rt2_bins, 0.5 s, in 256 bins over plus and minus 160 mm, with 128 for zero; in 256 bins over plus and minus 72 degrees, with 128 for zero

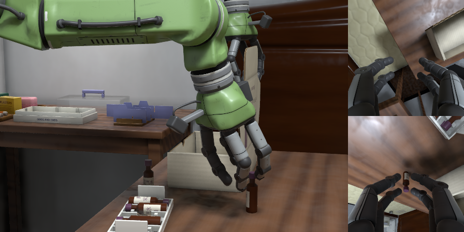R 540 -19 64, 24 25 -94, -71 70 0, 19, tips 18 -17 147, 18 18 146, -18 18 146, -18 -18 146. L 469 432 170, 10 -5 -99, -49 -87 0, 52, tips 18 34 147, 18 -34 147, -18 -34 146, -18 34 147. Base. Camera 661 -846 286, -26 95 -16, 96 27 0

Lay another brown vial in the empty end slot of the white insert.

0 128 128 126 128 128 128 239 128 131 128 128 126 128 128 127 128 128 129 128 128 128 128 128 128 128 149 128 128 128 128 128 128 128 128 128 128 128 128 128 128 128
